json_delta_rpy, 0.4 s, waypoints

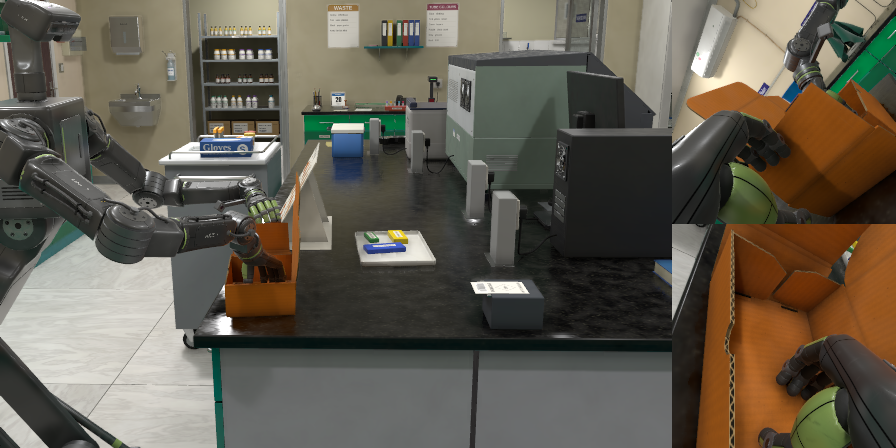R 508 -53 17, -1 0 -100, 49 87 0, 42, tips 15 17 124, 21 76 125, 4 72 125, -13 76 122, -28 78 110. L 524 169 108, 30 -62 -72, 3 76 -65, 53, tips 15 -13 125, 21 -81 125, 4 -81 125, -12 -81 122, -27 -84 110. Base. Camera 568 -1660 600, 8 97 -25, 100 -8 -1

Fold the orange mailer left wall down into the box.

{"right": {"position": {"x": -3.3, "y": -1.8, "z": -15.0}, "rotation": {"roll": -0.3, "pitch": 0.3, "yaw": 0.2}, "grip": 0.28, "thumb": {"thumb_x": 0.0, "thumb_y": 9.7, "thumb_z": -0.9}, "index": {"index_x": 0.0, "index_y": -1.9, "index_z": 0.2}, "middle": {"middle_x": 0.0, "middle_y": 1.0, "middle_z": 0.7}, "ring": {"ring_x": 0.0, "ring_y": 0.1, "ring_z": 0.0}, "little": {"little_x": -0.1, "little_y": 0.2, "little_z": 0.0}}, "left": {"position": {"x": 7.5, "y": -72.9, "z": -7.1}, "rotation": {"roll": 1.6, "pitch": -7.3, "yaw": -7.0}, "grip": 0.59, "thumb": {"thumb_x": 0.0, "thumb_y": 0.7, "thumb_z": 0.0}, "index": {"index_x": -0.1, "index_y": -2.0, "index_z": 0.0}, "middle": {"middle_x": 0.0, "middle_y": -1.4, "middle_z": 0.0}, "ring": {"ring_x": 0.0, "ring_y": -1.4, "ring_z": 0.0}, "little": {"little_x": 0.0, "little_y": -1.4, "little_z": 0.0}}}
